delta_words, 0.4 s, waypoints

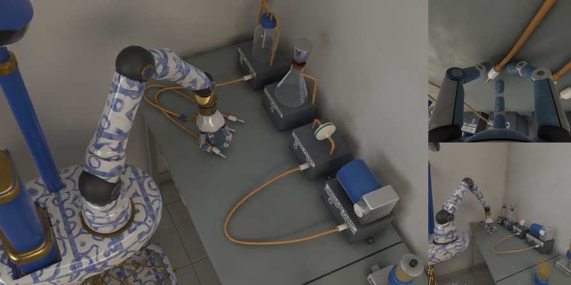R 60 1421 984, 18 96 -23, 66 5 75, 32, tips 0 -25 147, 20 11 145, -21 13 147. Base. Camera 1440, 3 82 57, 100 -4 0

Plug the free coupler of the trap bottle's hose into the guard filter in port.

R right 2 down 8 near 2 tipaway 0 close 9t500506500i499500501m505497500 B501500499
